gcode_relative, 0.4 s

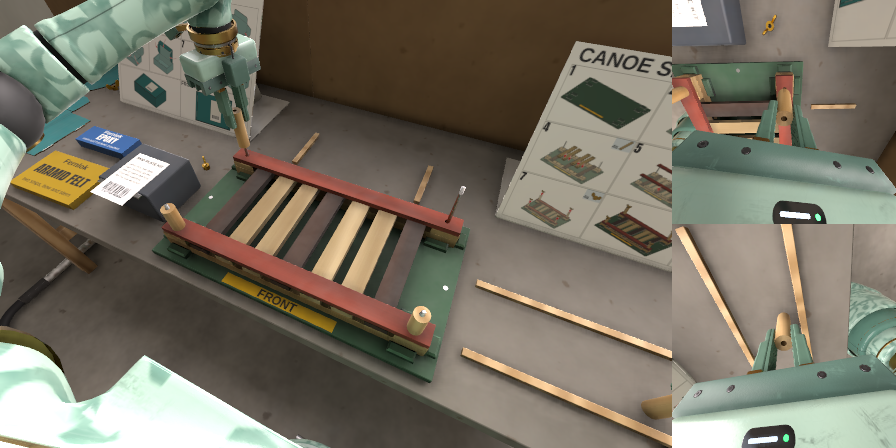R 394 -314 881, 0 0 -100, -100 2 0, 20. L 546 409 963, 0 1 -100, 97 -25 -1, 20. Base. Head 25 52. Camera 164 32 1294, 56 26 -79, 42 -91 0

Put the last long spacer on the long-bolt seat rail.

T1 G91 G1 X0.0 Y0.0 Z0.0 A0.0 B0.0 C0.0 S0.3
T2 G91 G1 X-0.3 Y-0.3 Z-24.7 A0.0 B0.0 C0.0 S0.4
